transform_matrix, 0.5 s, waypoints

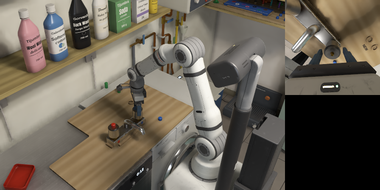R 511 -43 114, -1 0 -100, 80 -60 -1, 69. Base. Camera -306 886 1147, 51 -61 -61, -77 -64 0
matrix: 0.602 0.798 -0.014 0.511 0.799 -0.602 -0.001 -0.043 -0.009 -0.011 -1.000 0.114; gripper: 0.069
base: 0.000 0.000 0.000

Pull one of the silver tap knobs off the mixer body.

matrix: 0.604 0.797 -0.012 0.511 0.797 -0.604 0.000 -0.044 -0.008 -0.010 -1.000 0.102
